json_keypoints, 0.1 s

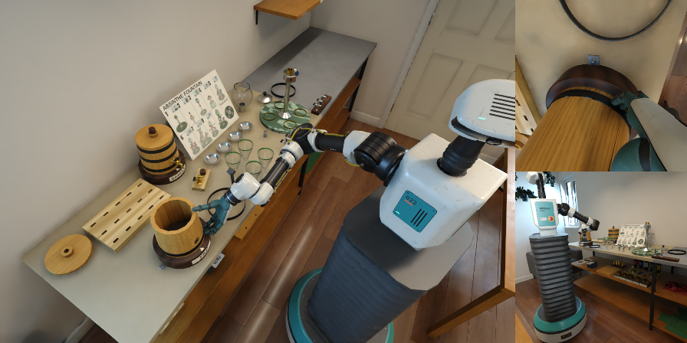R 465 -519 948, 95 -30 -7, -6 5 -100, 96, tips 5 -12 121, 20 130 107, 3 135 108, -12 127 108, -30 122 87. Base. Camera 688 74 1857, -44 -51 -74, -78 62 3
{"arm": {"points": [350.5, -483.7, 956.5, 468.2, -522.2, 1005.7, 461.5, -516.1, 890.1], "thumb": [4.5, -12.2, 121.4], "index": [20.3, 130.2, 107.3], "middle": [3.1, 134.8, 107.9], "ring": [-12.4, 127.0, 107.7], "little": [-29.8, 122.3, 86.8]}, "base": [0.0, 0.0, 0.000]}

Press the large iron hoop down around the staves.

{"arm": {"points": [353.9, -484.7, 955.2, 470.6, -522.8, 1007.2, 466.2, -517.6, 891.4], "thumb": [4.6, -12.2, 120.9], "index": [20.3, 130.2, 107.2], "middle": [3.1, 133.9, 107.9], "ring": [-12.9, 127.7, 107.3], "little": [-29.5, 122.6, 86.7]}}
